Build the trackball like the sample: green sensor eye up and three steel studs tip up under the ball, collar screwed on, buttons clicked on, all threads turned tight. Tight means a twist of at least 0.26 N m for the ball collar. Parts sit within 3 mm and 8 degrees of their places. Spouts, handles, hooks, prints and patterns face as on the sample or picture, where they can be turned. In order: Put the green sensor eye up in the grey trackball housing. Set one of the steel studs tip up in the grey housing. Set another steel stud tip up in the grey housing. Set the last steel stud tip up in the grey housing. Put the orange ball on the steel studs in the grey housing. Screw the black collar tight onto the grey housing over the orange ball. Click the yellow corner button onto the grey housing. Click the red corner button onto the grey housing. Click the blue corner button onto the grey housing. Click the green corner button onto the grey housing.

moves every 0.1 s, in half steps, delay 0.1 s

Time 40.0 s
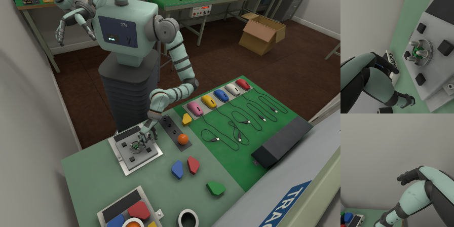C552 R435569379536553423409499458081t513490603i518589604m503590605e374520432 L503661339528588462570508571043t513499605i513421606m505463562e552645428

L602494536491470505500i500496500e535502581
L600494536491472505500t500502500e531496579
L596494534490472504500e524496574
L588496533490474503500e519496566
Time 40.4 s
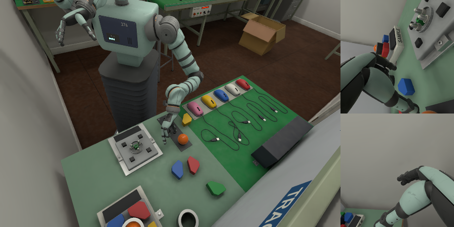C552 R435569379536553423409500458081t513490603i518589604m503590605e374520432 L526660347532587463552517584054t513506604i513415605m505464562e559644446

L561506524494482500500e507500548
L533514513496490499500
L513512505
hold
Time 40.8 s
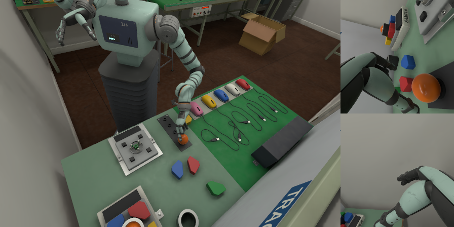C552 R435569379536553423409499458081t513490603i518589604m503590605e374520432 L538663351536586463542521588054t513506604i513415605m505463562e560644453

L497498501500500500500
hold
L499498504t500497500i500502500
L497512503t500495500i500504500
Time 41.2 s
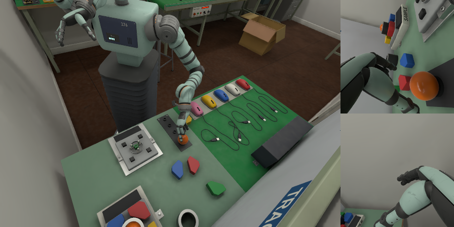C552 R435569379536553423409499458081t513490603i518589604m503590605e374520432 L538663351536586463542521588053t513505605i513416605m505463562e560644453

L497528503t500495500i500504500
L497532503t500496500i500504500
L497532503t500496500i500505500
L497530503t500496500
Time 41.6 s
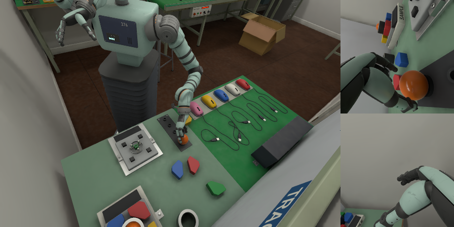C552 R435569379536553423409499458081t513490603i518589604m503590605e374520432 L538671351536586463542521588044t513500605i513422605m505463562e558646455

L499526502t500496500i500504500
L499512502t500496500i500505500
L499504504t500496500
Lt500496500i500504500
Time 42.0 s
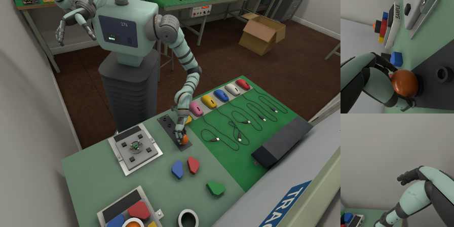C552 R435569379536553423409499458081t513490603i518589604m503590605e374520432 L538674351536586463542521588037t513495605i513427605m505463561e557647456

Li500505500
Lt500497500i500499500
Lt500499500i500502500
Lt500495500i500506500m500500501
Lt501491500i501511500m500500498
Lt501490499i501511499
Lt500489499i501512499m500500498
L500496500m500500497
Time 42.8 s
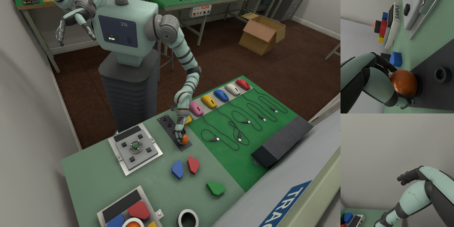C552 R435569379536553423409499458081t513490603i518589604m503590605e374520432 L538674351536586463542521588033t513492604i513429605m505463558e557647456

L499482502
L494466500500502500500m500500497
L464460492500508500500
L432462486500516500500m500500498
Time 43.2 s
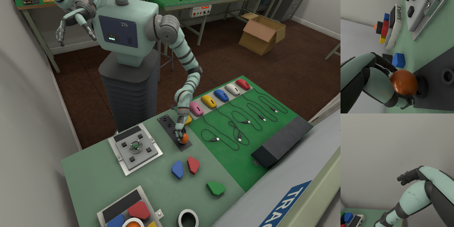C552 R435569379536553423409499458081t513490603i518589604m503590605e374520432 L535669350534586462544521587033t513492604i513430605m505463555e558646453

L410468483500524500500
L398472481500528500500
L395474477500528500500t501489499m500499498
L393474477500528500500
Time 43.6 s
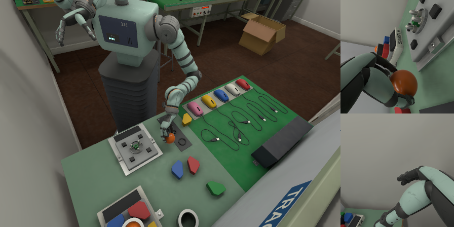C552 R435569379536553423409499458081t513490603i518589604m503590605e374520432 L513664345527586456560520577033t513492604i513430605m505463554e554647441

L393474477500528500500
L394474479499528502500
L398476481499528502500
L407480480500526500500
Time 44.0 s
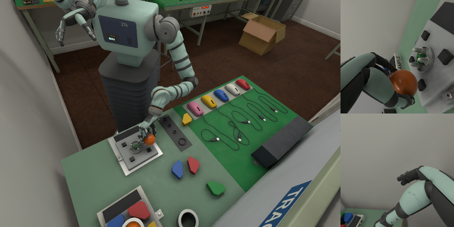C552 R435569379536553423409499458081t513490603i518589604m503590605e374520432 L490659339517586452575520563034t513492604i513430605m505462552e547647426

L434496487499518502500
L464514494499510502500
L485522500
L497520503
